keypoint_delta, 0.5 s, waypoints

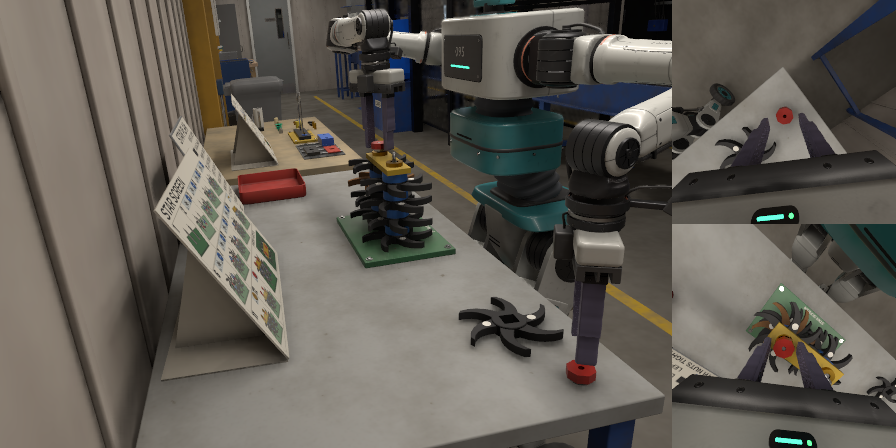R 81 259 1216, 0 100 0, 67 0 -74, 47. L 295 412 599, 0 100 0, -32 0 -95, 54. Base. Camera 1272, -3 35 94, 100 8 0

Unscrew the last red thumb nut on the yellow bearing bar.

R500499500571500512429501488 L500500500 B500500500
